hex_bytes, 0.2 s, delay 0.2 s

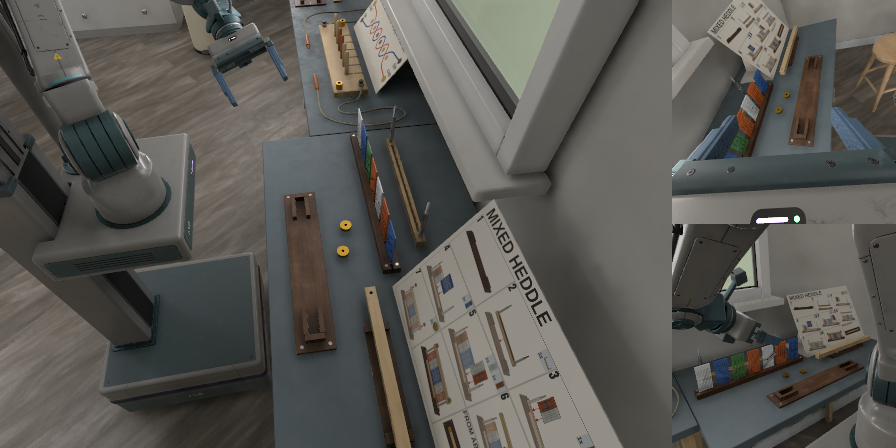R -172 508 761, 46 49 -74, -89 26 -38, 110. Camera 790, -1 79 61, 100 1 0

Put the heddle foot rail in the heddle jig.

5F27CA70480050F949000
